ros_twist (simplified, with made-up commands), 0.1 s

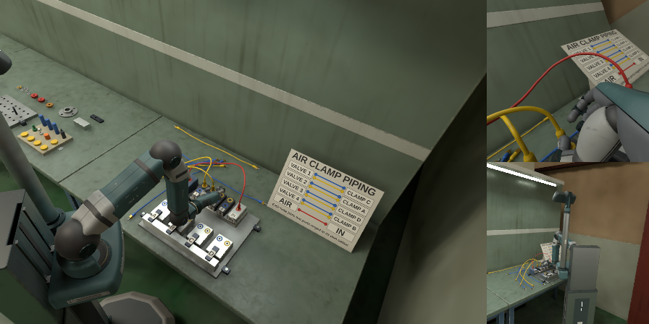R 536 324 92, 36 87 -34, 93 -32 19, 13, tips 15 27 106, 17 67 107, 7 43 74. Base. Camera 300 -563 1156, 27 66 -70, 95 -30 9

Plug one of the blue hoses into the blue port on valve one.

twist: {linear: {x: -0.011, y: -0.021, z: 0.219}, angular: {x: 0.03, y: 0.02, z: -0.06}}
gripper: {position: 0.012}
thumb: {thumb_x: 0.021, thumb_y: 0.000, thumb_z: 0.002}
index: {index_x: 0.000, index_y: 0.000, index_z: 0.000}
middle: {middle_x: 0.000, middle_y: 0.000, middle_z: 0.000}
cmd_vel: {linear: {x: 0.000, y: 0.000}, angular: {z: 0.00}}
